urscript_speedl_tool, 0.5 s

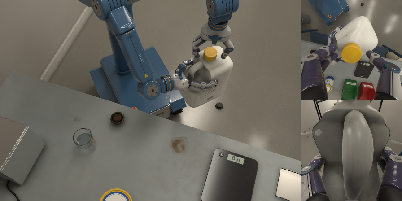R 158 968 672, 89 19 40, 42 -6 -90, 112, tips 0 -66 144, 12 63 146, -12 61 146. L 167 856 672, -2 100 3, 98 2 -19, 71, tips 0 45 145, 12 -44 147, -12 -43 146. Camera 2036, -4 87 50, 100 5 0

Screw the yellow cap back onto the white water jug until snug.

speedl(in_tool([0.000, 0.000, 0.000, 0.00, 0.00, 0.00]), a=5) # right
rq_move(59) # right
set_thumb([0.000, 0.000, 0.000]) # right
set_index([0.000, 0.000, 0.000]) # right
set_middle([0.000, 0.000, 0.000]) # right
speedl(in_tool([0.000, -0.001, -0.010, 0.00, 0.00, 0.00]), a=5) # left
rq_move(113) # left
set_thumb([0.000, 0.000, 0.000]) # left
set_index([0.000, 0.000, 0.000]) # left
set_middle([0.000, 0.000, 0.000]) # left
